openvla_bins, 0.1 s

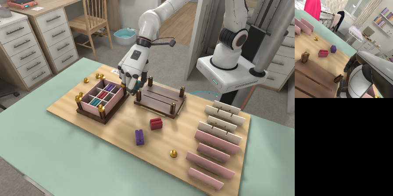R -43 -35 808, -4 74 68, -49 58 -66, 16, tips 24 40 154, 24 93 157, 9 62 105, -14 57 94, -31 56 84. Camera 632, 1 -71 -70

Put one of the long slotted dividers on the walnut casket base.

128 125 125 128 128 128 30 128 128 128 128 128 128 128 128 128 128 128 128 128 128 128
